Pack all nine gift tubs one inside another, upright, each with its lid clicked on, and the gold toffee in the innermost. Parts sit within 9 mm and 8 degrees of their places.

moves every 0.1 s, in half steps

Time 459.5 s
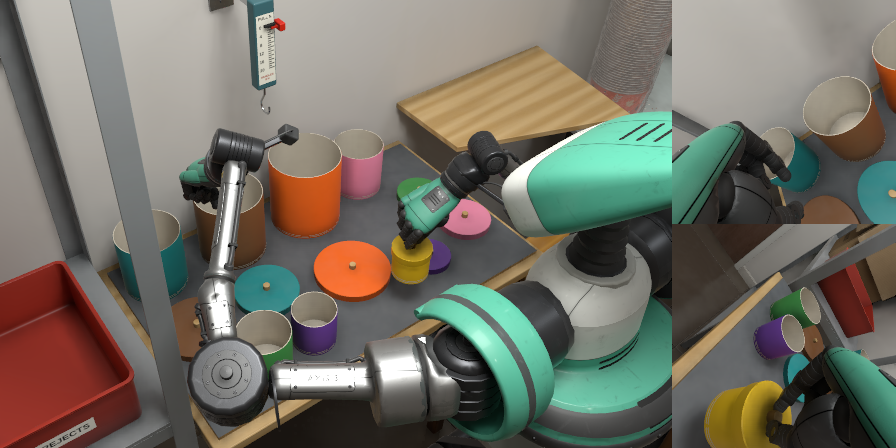C543 R539736490479594526423501436002t515533624i516556626m507545563r490543556l478541551e630742504 L457707478500600500561500421011t515472624i515435625m506457575r490460566l479461560e473690379

R407478442
R407478440
R407478440e410462498
R407478442e420440514
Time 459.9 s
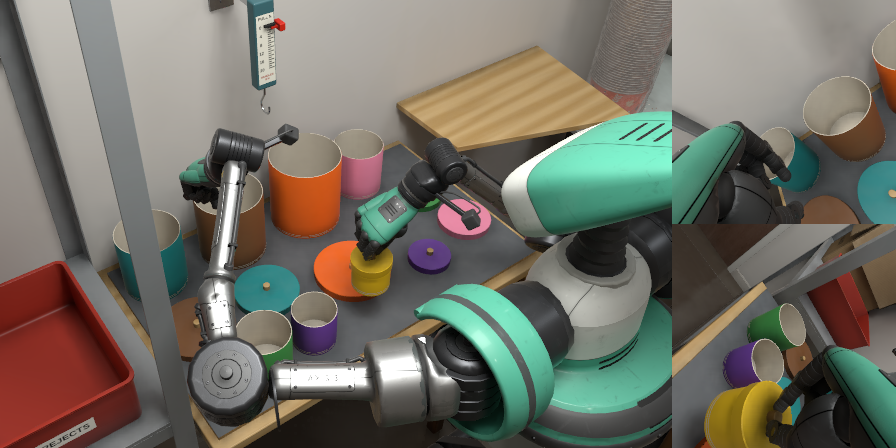C543 R520732477479594526423501436002t515533624i516556626m507545563r490543556l478541551e609737503 L457707478500600500561500421011t515472624i515435625m506457575r490460566l479461560e473690379

R408480444e426428518
R411488447e429444498
R419494452
R440506462
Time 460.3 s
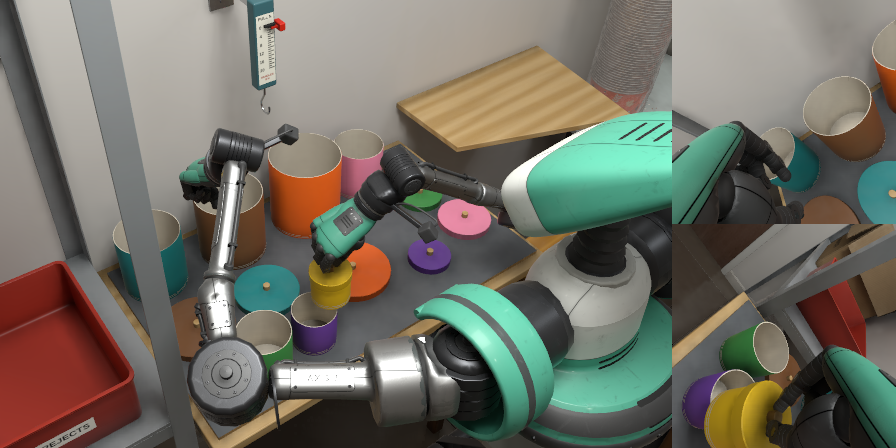C543 R502729467479594526423501436002t515533624i516556626m507545563r490543556l478541551e594725503 L456707478500600500561500421011t515472624i515435625m506457575r490460566l479461560e473690379

R463516475
R483514489
hold
R500500500501500502500
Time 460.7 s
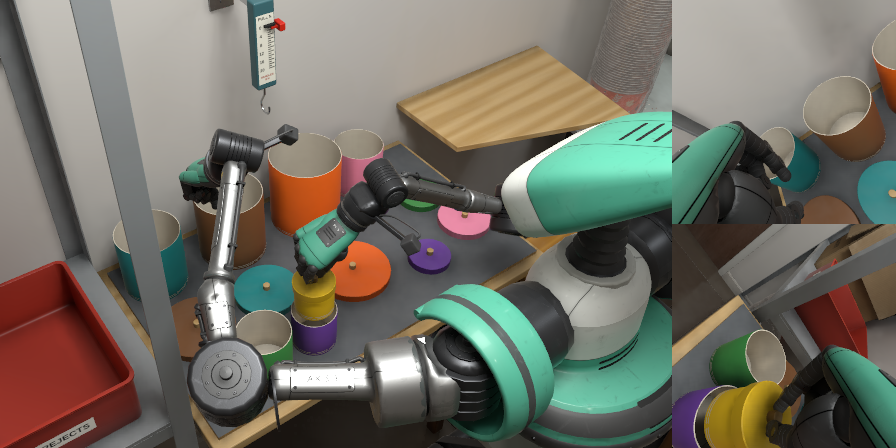C543 R497732463478594526423500436002t515533624i516556626m507545563r490543556l478541551e590725500 L457707478500600500561500421011t515472624i515435625m506457575r490460566l479461560e473690379

hold
hold
R497506499
R496516499
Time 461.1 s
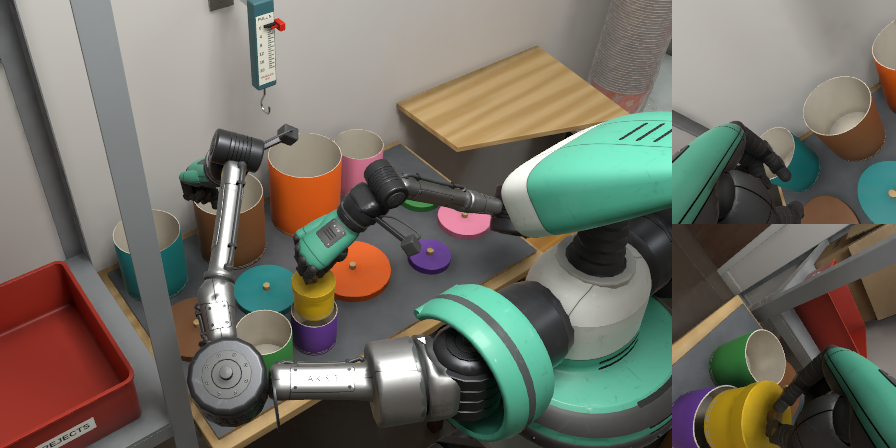C543 R496732463478594526423500436002t515533624i516556626m507545563r490543556l478541551e590725500 L456707477500600500561500421011t515472624i515435625m506457575r490460566l479461560e473690379

R496522499
R500524500
R502532499
R502542499
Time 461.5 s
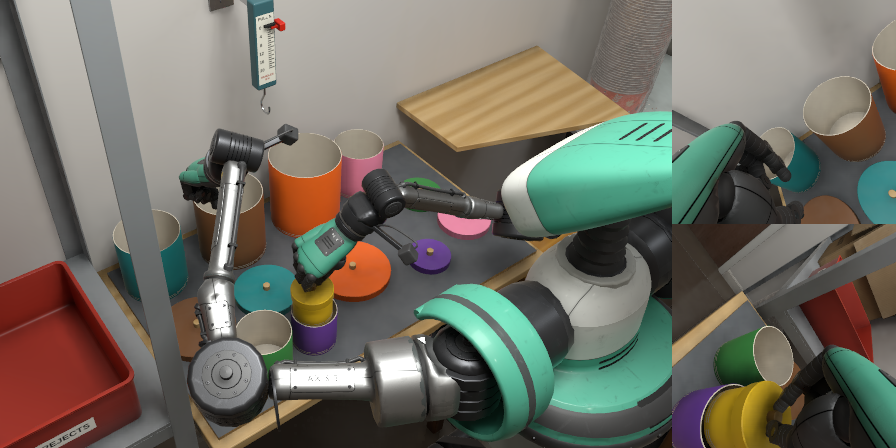C543 R496738463478594526423500436002t515533624i516556626m507545563r490543556l478541551e592728500 L456707478500600500561500421011t515472624i515435625m506457575r490460566l479461560e473690379

R502548499
R503548501
R503542501t503517495i503485494
R502534499
